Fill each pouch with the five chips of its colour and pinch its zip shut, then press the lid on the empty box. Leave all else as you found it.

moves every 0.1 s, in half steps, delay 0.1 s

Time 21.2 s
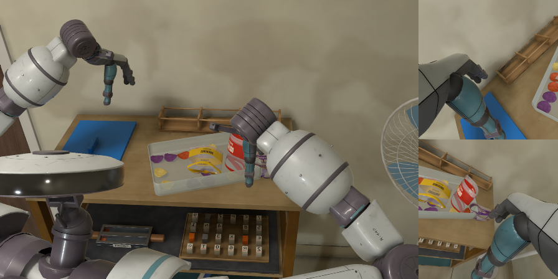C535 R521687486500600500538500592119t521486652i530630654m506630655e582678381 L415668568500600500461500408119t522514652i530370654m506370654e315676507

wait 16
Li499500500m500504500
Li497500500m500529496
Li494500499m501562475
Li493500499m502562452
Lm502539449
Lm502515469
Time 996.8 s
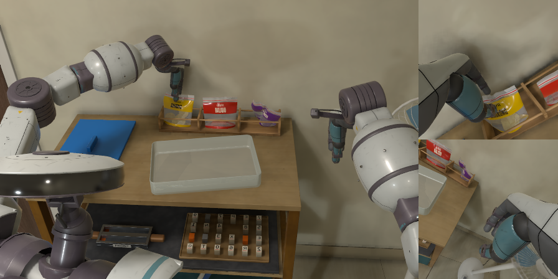C535 R574677486500600500519500598031t522532653i530584655m506583654e584660353 L459700616500600499482499402013t521466654i523419655m509446593e364649517

hold
hold
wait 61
Lt500498499i500499500
Lt500494499i500503500
Lt500494500
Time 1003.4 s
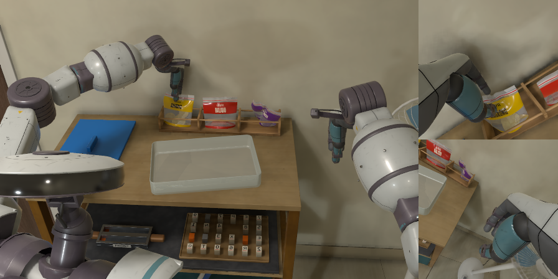C535 R574677486500600500519500598031t522532653i530584655m506583654e584660353 L459700616500600499482499402012t522464653i523418655m509446593e364649517

Lt500496500i500504500
Lt500497500i501504500
Lt500496500i501504500
Li501504500
Lt500496500i500504500
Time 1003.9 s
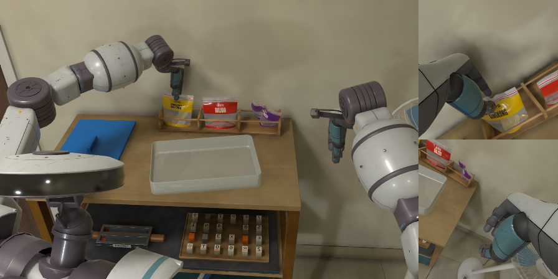C535 R574677486500600500519500598031t522532653i530584655m506583654e584660353 L459700616500600499482499402002t522457653i524425655m509446593e364649517

Lt500496500i500504500
Lt499496500i500504500
Lt499496500i500504500
Lt500496500i501504500
Lt500496500i500505500
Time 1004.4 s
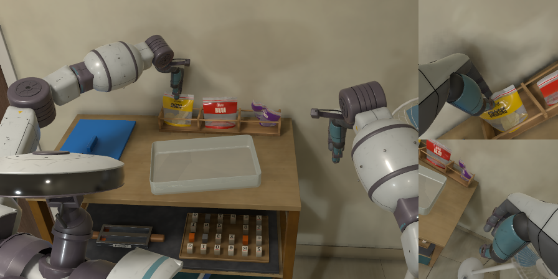C535 R574677486500600500519500598031t522532653i530584655m506583654e584660353 L459700616500600499482499402000t521452653i524430655m509446593e364649517

Lt500495500
Lt500493499i501506499
Lt501496499i501504499
Lt501492498i501508498m500500499
Lt501489496i502512496m500500496
Lt501487496i502514496
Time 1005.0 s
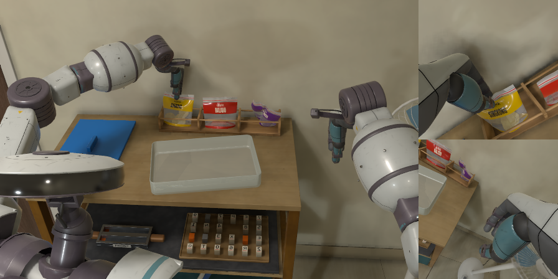C535 R574677486500600500519500598031t522532653i530584655m506583654e584660353 L459700616500600499482499402000t521451654i524430656m509446593e364649517

Lm500500496
Lm500500496
Lt502486496m500500496
Lm500500496
Lm500500496
